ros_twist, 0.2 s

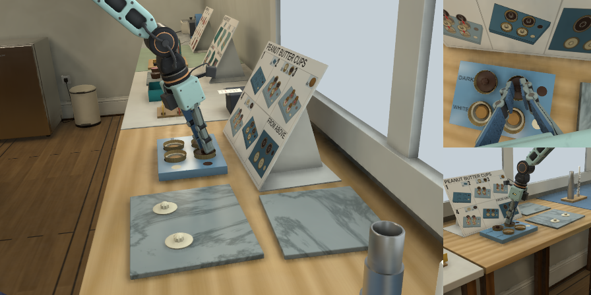R 601 100 56, 33 2 -95, 5 -100 0, 16. Camera 149 -833 436, 44 82 -36, 87 -49 -5

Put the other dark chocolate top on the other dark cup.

twist: {linear: {x: 0.000, y: 0.000, z: -0.002}, angular: {x: -0.04, y: -0.01, z: 0.00}}
gripper: {position: 0.031}
